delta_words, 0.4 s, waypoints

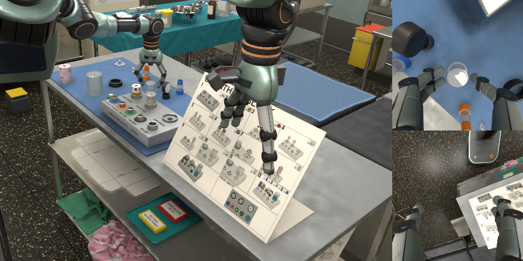R 110 372 605, 0 100 0, -34 0 94, 126, tips 0 -75 146, 12 74 147, -12 74 147. L -142 694 1533, -1 100 0, -100 -1 -2, 47, tips 0 32 145, 12 -32 146, -12 -31 147. Base. Camera 736, 3 51 86, 100 -6 0

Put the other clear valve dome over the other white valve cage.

R left 1 tipaway 0 L down 4 tipaway 0 close 15t500492500i500508500m500508500 B500500500
